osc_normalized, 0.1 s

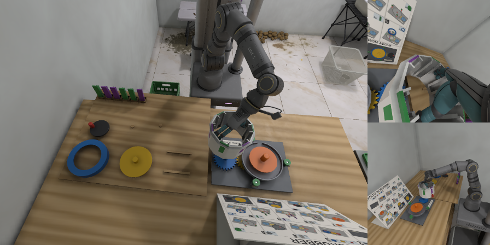R 488 65 1020, 0 -1 -100, 57 -82 1, 81, tips 14 -18 98, 18 108 91, 4 106 95. Base. Camera 830 -87 1621, -53 -4 -85, -8 100 0

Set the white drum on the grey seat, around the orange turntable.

[0.037, 0.138, 0.017, -0.004, -0.006, 0.093, -1.00, 0.000, 0.000, 0.000, 0.000, 0.000, 0.000, 0.000, 0.000, 0.000, 0.000, 0.000, 0.000]
